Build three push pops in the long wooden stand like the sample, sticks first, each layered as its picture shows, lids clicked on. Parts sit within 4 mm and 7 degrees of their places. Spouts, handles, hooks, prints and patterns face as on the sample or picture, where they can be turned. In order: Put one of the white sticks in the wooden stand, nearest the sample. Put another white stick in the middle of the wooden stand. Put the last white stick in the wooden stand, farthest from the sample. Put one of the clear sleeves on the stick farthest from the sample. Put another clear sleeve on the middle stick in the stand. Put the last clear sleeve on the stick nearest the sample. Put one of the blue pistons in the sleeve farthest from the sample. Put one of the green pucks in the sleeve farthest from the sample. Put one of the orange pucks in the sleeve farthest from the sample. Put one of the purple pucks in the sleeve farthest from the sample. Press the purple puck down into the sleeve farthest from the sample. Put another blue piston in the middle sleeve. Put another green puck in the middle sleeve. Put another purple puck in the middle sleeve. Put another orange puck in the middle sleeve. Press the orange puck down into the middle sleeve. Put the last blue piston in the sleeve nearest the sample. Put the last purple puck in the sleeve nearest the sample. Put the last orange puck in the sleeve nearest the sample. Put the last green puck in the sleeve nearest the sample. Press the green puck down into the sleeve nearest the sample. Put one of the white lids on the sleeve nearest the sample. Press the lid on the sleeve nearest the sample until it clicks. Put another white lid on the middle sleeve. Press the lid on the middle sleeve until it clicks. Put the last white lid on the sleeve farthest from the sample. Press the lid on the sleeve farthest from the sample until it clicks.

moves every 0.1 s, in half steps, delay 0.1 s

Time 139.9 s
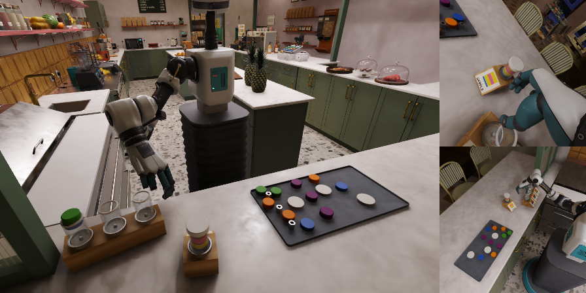C529 R460598372500600499573500432054t515512624i524581625m506582625r490540566l479539560e419591451

R594518534502464499500
R594520534500464500500
R594520534500464500500
R594524534500464500500
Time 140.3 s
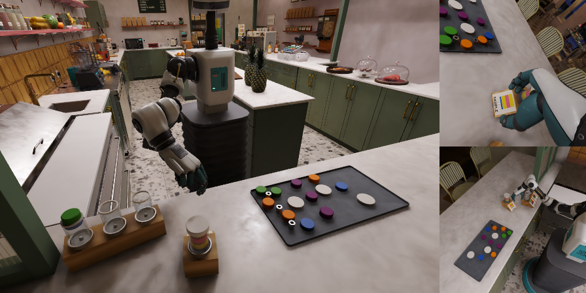C529 R481603379500600500589500455054t515512624i524581625m506582625r490540566l479539560e436598450

R594524534500464500500
R597526535500464500500
R594528534500466500500
R595532536500466500500
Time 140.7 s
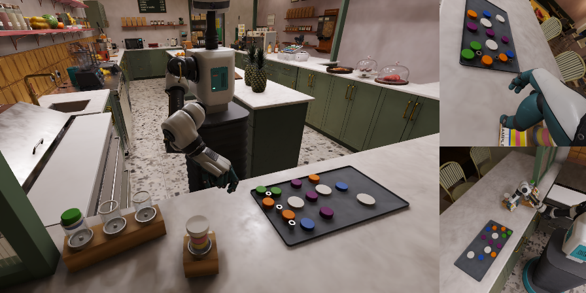C529 R501609386500600500598500480054t515512624i524581625m506582625r490540566l479539560e456603451

R594534534500468500500
R594536534500470500500
R594538534499470498500
R593540533499472498500
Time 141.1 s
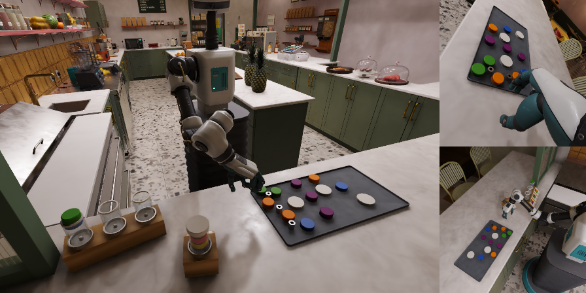C529 R521617393500600501600500504054t515512624i524581625m506582625r490540566l479539560e475603456

R589542531500476500500
R576538529498482501500
R557530522497490500500
R534520515499494498500
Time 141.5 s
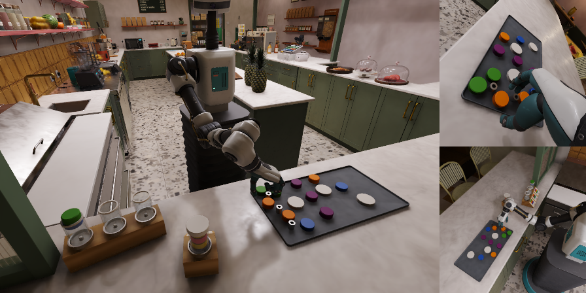C529 R539626398500600500598500520054t515512624i524581625m506582625r490540566l479539560e489600460

hold
hold
hold
hold
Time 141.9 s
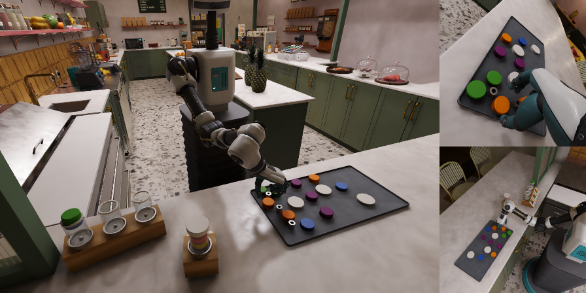C529 R542628399500600500598500522054t515512624i524581625m506582625r490540566l479539560e492600462

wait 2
R501498504
hold
R500498503
hold
